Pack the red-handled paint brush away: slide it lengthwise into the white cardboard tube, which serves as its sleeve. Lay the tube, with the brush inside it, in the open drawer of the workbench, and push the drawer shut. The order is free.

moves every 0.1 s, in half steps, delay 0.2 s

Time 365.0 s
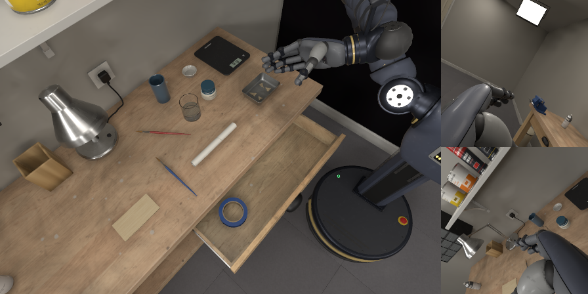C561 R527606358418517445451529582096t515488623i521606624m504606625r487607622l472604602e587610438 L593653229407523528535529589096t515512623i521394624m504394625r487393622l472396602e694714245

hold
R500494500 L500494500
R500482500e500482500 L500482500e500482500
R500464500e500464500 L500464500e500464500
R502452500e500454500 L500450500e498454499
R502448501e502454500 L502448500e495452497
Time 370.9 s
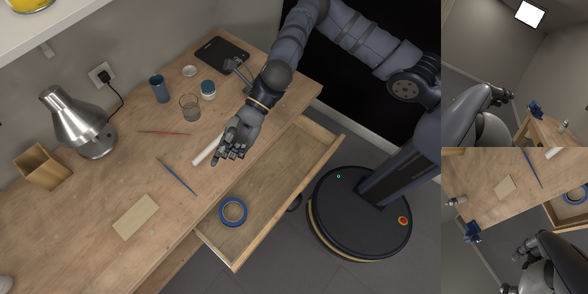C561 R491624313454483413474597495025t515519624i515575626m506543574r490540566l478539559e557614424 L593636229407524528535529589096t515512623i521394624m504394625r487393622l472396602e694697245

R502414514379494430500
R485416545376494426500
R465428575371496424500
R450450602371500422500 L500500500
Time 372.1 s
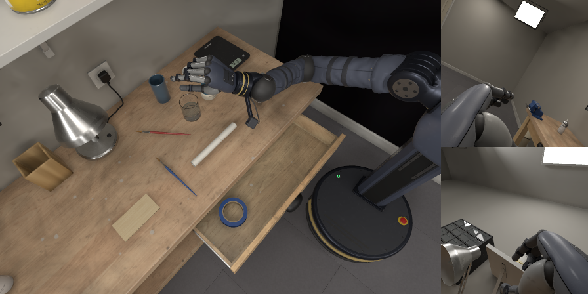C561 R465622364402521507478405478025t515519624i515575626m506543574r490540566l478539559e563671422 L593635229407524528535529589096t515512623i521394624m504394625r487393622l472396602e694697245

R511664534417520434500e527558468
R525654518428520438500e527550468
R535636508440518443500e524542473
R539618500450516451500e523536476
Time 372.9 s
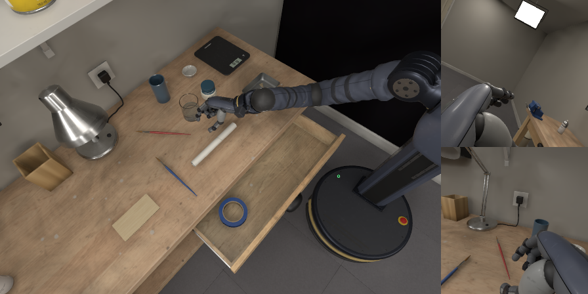C561 R475683373448580471426476563025t515519624i515575626m506543574r490540566l478539559e574694410 L593635229407524528535529589096t515512623i521394624m504394625r487393622l472396602e694697245

R516524496490504486500
R508512498
hold
R500500500500500500500
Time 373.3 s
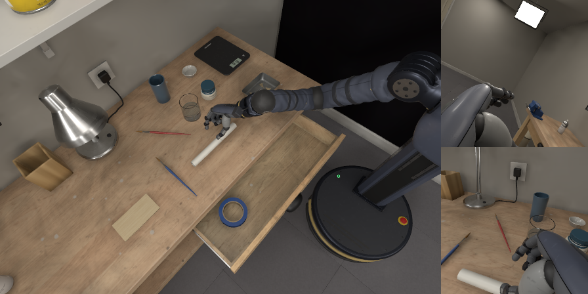C561 R480691372459584464427493568025t515519624i515575626m506543574r490540566l478539559e577697408 L593635229407524528535529589096t515512623i521394624m504394625r487393622l472396602e694697245

hold
Rt500502500i500498500
R500512498t500504499i500495499r500500499
R501530496t500501500i500498500r500500499
R501548496r500500501
R501554496r500500501
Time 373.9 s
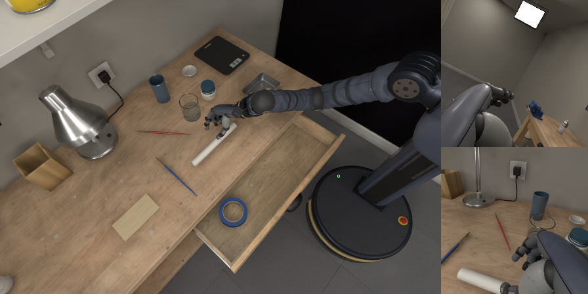C561 R480693372459584464427493568021t515522624i515572625m506543574r490540566l478539559e578698408 L593635229407524528535529589096t515512623i521394624m504394625r487393622l472396602e694697245

R501552496
R501546498
R501534498e516506504
R500522500t500502500i500497500e510502506
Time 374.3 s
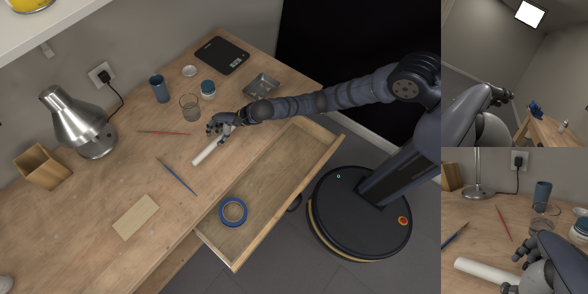C561 R480704371459584464427493568022t515521624i515573626m506543574r490540566l478539559e583701407 L593635229407524528535529589096t515512623i521394624m504394625r487393622l472396602e694697245

R500512500t500505500i500494500
R500508500i500494500
R500502500500498500500t500504500i500494500
Rt500504500i500494500
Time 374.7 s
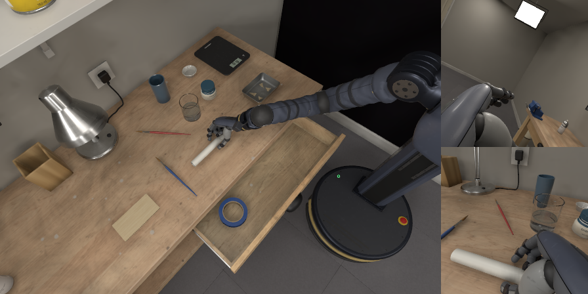C561 R480708371459584464427493568017t515524624i515569626m506543574r490540566l478539559e584702407 L593635229407524528535529589096t515512623i521394624m504394625r487393622l472396602e694697245

Rt499504500i500494500
Rt500504500i501493500
Rt500503499i500495498r500500499
Rt501507498i501492497m500500498r500500498l501500498
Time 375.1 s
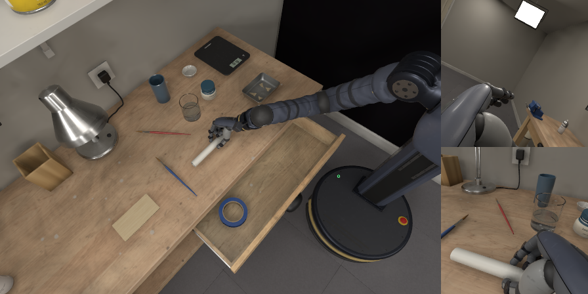C561 R480709371459584464426493567011t515527625i515564626m506543574r490540566l478539559e584702408 L593635229407524528535529589096t515512623i521394624m504394625r487393622l472396602e694697245

R500490500t501512497i502489496m500500497r500500497
R500474500m500500497r500500497l501500497
R500474500t501513497i501489497m500500497r500500497
Rt501512497i501489497m500500497r500500497l501500498
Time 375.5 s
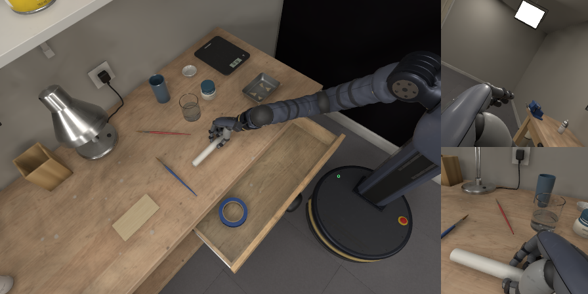C561 R480707371459584464426493567010t515528624i516561625m506544572r490540564l479539558e583701407 L593635229407524528535529589096t515512623i521394624m504394625r487393622l472396602e694697245

Rm500500497r500500497l500500498
hold
Rm500500497r500500497l500500498
R501496496500496500500
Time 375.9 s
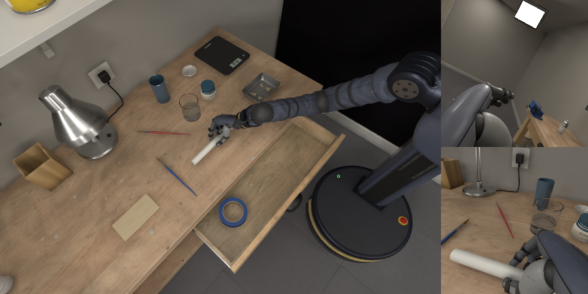C561 R480705371459584464426493567009t515529624i515561626m506544568r490540560l479539555e583701407 L593635229407524528535529589096t515512623i521394624m504394625r487393622l472396602e694697245

R499492490500490500500m500500497r500501498l500501498
R498494484500484500500
R499498480500478500500m500500497r500501498
R498502476500470500500
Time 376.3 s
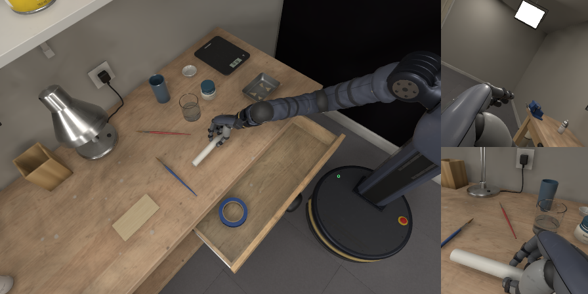C561 R480704369461584462423493563009t515529624i515561626m506544565r490540558l479540553e582700408 L593635229407524528535529589096t515512623i521394624m504394625r487393622l472396602e694697245

R497502474500466500500m500501498r499501499l500501499
R497500472498466500500
R496500470498464500500
R497502472500466500500r500502499l500501499e488476524
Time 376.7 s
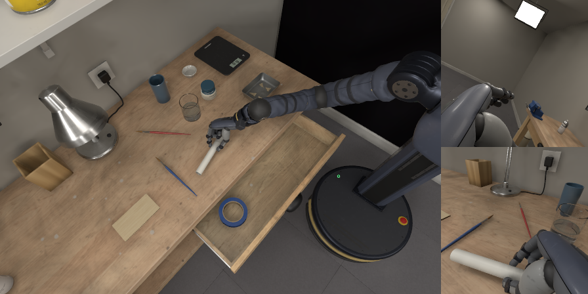C561 R480704363470584454411493545009t515529624i515561626m506545563r490541557l478541552e581698411 L593635229407524528535529589096t515512623i521394624m504394625r487393622l472396602e694697245

R498502476500470500500
R497508480500476500500
R498516484500484500500
R500520485500490500500
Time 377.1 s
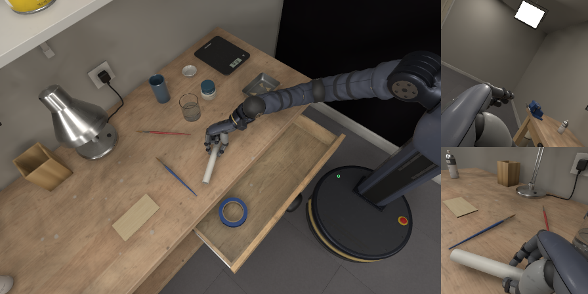C561 R479705357483584448403493521010t515529624i515561626m506545563r490543556l478542551e578693416 L593635229407524528535529589096t515512623i521394624m504394625r487393622l472396602e694697245

R499516490498494500500
R501510496
hold
R500500500
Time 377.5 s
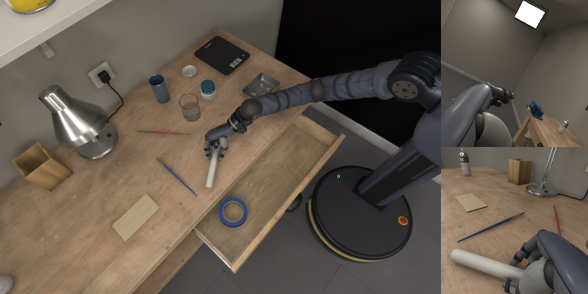C561 R479708355485583447402493516010t515529624i515561626m506545563r490543556l478542551e578693415 L593636229407524528535529589096t515512623i521394624m504394625r487393622l472396602e694697245

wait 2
Rt501509498i501494498
Rt500496502i499509502m500500502r500500501l500500501
Rt500480502i499524502r500499504
Rt499465500i498537499m500497507r500499503l501497503
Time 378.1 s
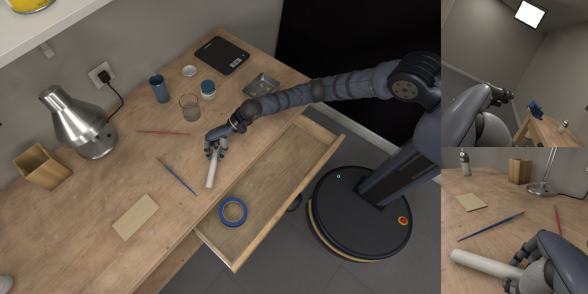C561 R479709355485583447402493516010t515529624i515561626m506545563r490543556l478542551e578693415 L593635229407524528535529589096t515512623i521394624m504394625r487393622l472396602e694697245

Rt500468498i499532497m500499506r500499504l501497506
Ri501520496m500500506r500498507l501499504
Rt500489498i502508498m500501506l500500503
Rt500494498l500500502
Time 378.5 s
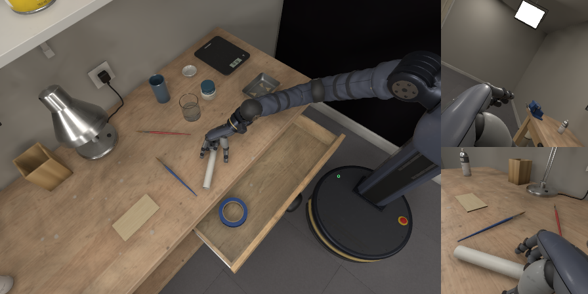C561 R479708355485583447402493516057t515498626i513597626m506543569r490542559l478539554e578693415 L593635229407524528535529589096t515512623i521394624m504394625r487393622l472396602e694697245

Rr500500502
Rr500500501l500500502
Rl501500502
hold
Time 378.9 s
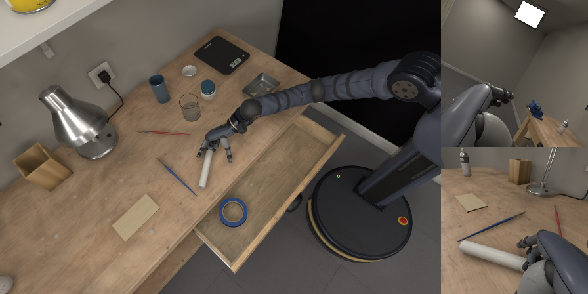C561 R479708355485583447402493516072t515487623i515605624m506544574r490540566l478539558e578693415 L593635229407524528535529589096t515512623i521394624m504394625r487393622l472396602e694697245

hold
hold
hold
hold
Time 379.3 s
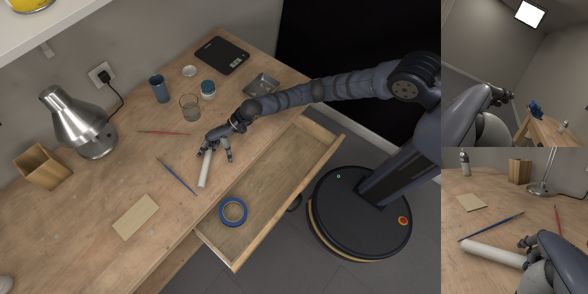C561 R479708355485583447402493516072t515487623i515605624m506544575r490540566l479539559e578693415 L593635229407524528535529589096t515512623i521394624m504394625r487393622l472396602e694697245

hold
hold
hold
hold
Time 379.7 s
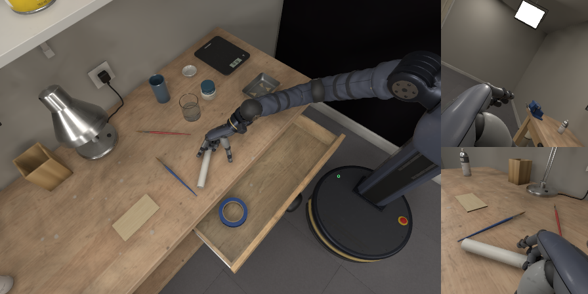C561 R479709355485583447402493516072t515487623i515605624m506544575r490540566l479539559e578693415 L593635229407524528535529589096t515512623i521394624m504394625r487393622l472396602e694697245

hold
hold
hold
hold
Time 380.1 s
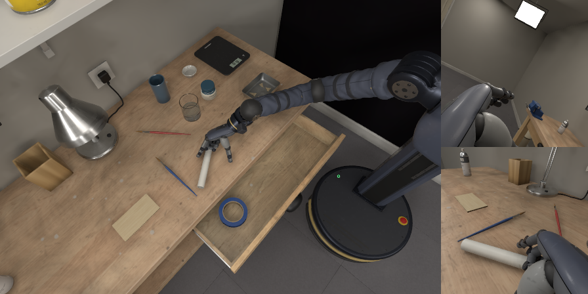C561 R479709355485583447402493516072t515487623i515605624m506544575r490540566l479539559e578693415 L593635229407524528535529589096t515512623i521394624m504394625r487393622l472396602e694697245

hold
hold
hold
hold
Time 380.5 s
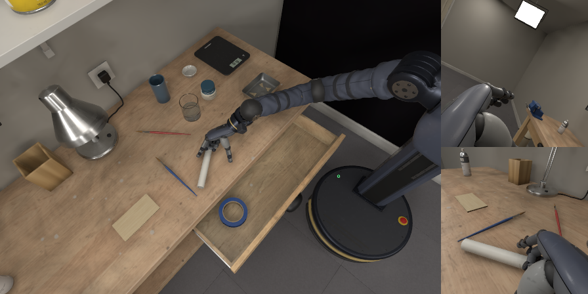C561 R479709355485583447402493516072t515487623i515605624m506544575r490540566l479539559e578693415 L593635229407524528535529589096t515512623i521394624m504394625r487393622l472396602e694697245

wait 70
R502500500t500503501i500499500
R506500499501500498500t500511502i500491502
R512500499
R516498498499500496500t500508501i500492501
R516500498499502496500t500504500
R516500498499502496500t500503500i500497500m500500499r500500499
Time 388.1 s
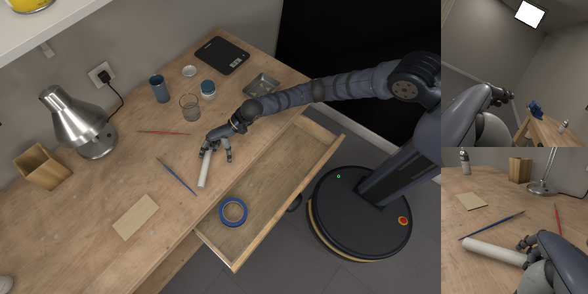C561 R481708355486584447402494516060t515496624i515598626m506544575r490540566l479539559e578693416 L593635229407524528535529589096t515512623i521394624m504394625r487393622l472396602e694697245

R516500496499502496500t500501500m500499500r500500499
R514500497499500494500t500503500i500497500m500500499
R512498497499500496500t500508501i500492501m500500498r500500498l500500498
R510498499t500511501i500489501m500500497r500500497l500500497
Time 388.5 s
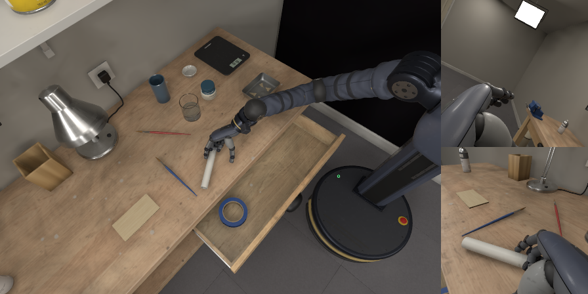C561 R484709354488584447402497518053t515500625i515594626m506544574r490540566l479539559e580694416 L593635229407524528535529589096t515512623i521394624m504394625r487393622l472396602e694697245

R506498500500502498500t500497500i500503500m500500501r500500501l500500501
R496488501l500500502
R488472501r500500502
R486458502i500502499
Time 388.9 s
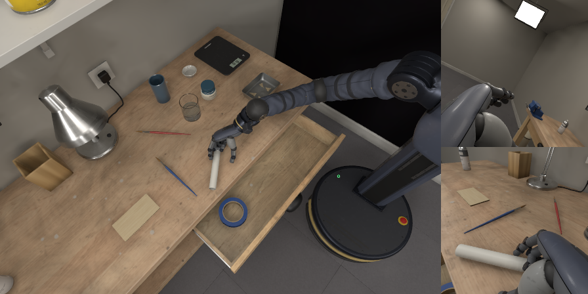C561 R486708354489584446402500519046t515505625i515589627m506543573r490540565l479539559e580694416 L593635229407524528535529589096t515512623i521394624m504394625r487393622l472396602e694697245

R488456503
R494470501
hold
R500498500
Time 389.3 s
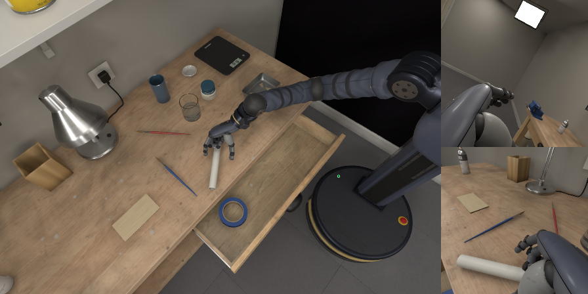C561 R484701354490584446402500519053t515500625i515593626m506544574r490540566l479539560e576691416 L593635229407524528535529589096t515512623i521394624m504394625r487393622l472396602e694697245

hold
R500498502t500502500i499496499
R493488506502506500500t500506497i499488487
R486478512501512498500t500510490i500487483
R481478515500522498500t500511484i501490485
